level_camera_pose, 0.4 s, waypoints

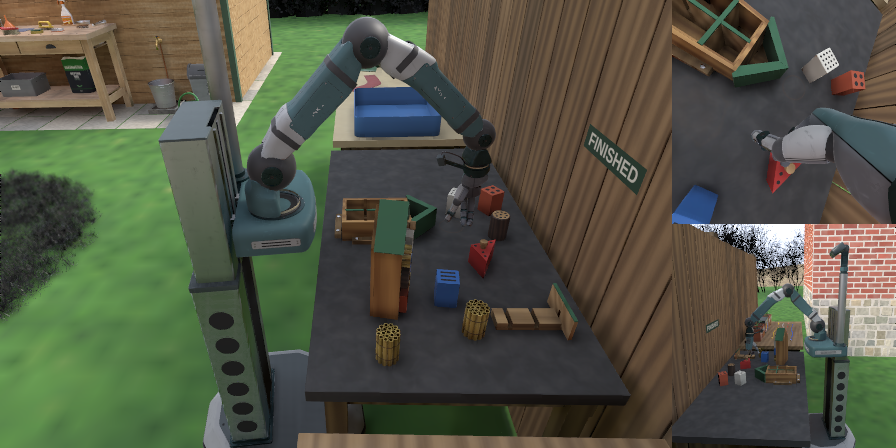R 324 648 973, -12 81 -57, 27 58 77, 0, tips 62 47 114, 20 48 122, 5 48 120. Base. Camera 1599, -2 55 83, 100 3 0
R581662493488581443527558577000t500500500i500500500m500500500 B500500500

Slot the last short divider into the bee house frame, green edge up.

R605662466492581442529558576000
